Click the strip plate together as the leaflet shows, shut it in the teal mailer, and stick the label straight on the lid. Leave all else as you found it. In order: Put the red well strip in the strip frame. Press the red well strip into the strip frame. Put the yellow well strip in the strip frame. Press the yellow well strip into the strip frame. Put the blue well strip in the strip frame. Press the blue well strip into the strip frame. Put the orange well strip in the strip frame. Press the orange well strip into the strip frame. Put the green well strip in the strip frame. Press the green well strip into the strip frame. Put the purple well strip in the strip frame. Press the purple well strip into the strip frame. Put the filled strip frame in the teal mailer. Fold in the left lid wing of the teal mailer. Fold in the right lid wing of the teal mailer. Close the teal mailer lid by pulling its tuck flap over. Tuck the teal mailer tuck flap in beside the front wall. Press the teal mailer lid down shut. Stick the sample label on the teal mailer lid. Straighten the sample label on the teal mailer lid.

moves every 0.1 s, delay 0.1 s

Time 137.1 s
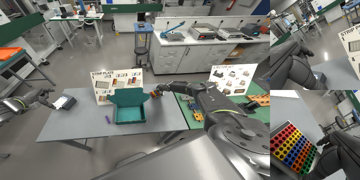C551 R561674394509599504460500592060t513489603i513588604m506536562r492534554l482533550e582582316 L399591316511593535538529412059t513510603i513414605m505464562r491466556l482467550e373547210 E481550

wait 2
R500499498500500499500
R500497498501500495500
R498495497503500492500e500491505
R498492497505500488500
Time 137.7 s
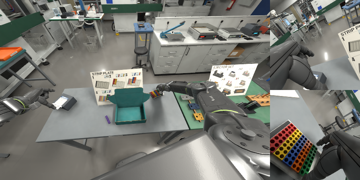C551 R561674394511599504460501592060t513489603i513589604m506536562r492534555l482533550e582581317 L399591316511593535538529412059t513510603i513414605m505464562r491466556l482467550e373547210 E481550

R499490494506500486500
R501488489506501485500
R506488479503502487500
R510490469499502490500
